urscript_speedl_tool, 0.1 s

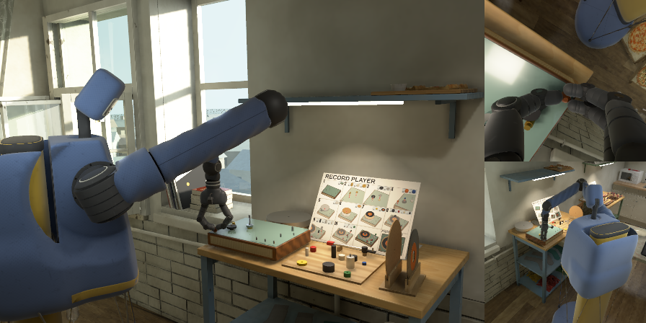R -131 550 1751, 0 100 0, -98 0 18, 4, tips 0 -16 159, 15 6 158, -15 15 160. Base. Camera 623, 0 15 99, 100 3 0

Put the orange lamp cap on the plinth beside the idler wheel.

speedl(in_tool([0.000, 0.000, 0.000, 0.00, 0.00, 0.00]), a=5)
rq_move(253)
set_thumb([0.000, -0.010, 0.010])
set_index([0.000, 0.000, 0.000])
set_middle([0.000, 0.040, 0.020])
set_base([0.000, 0.000, 0.00])
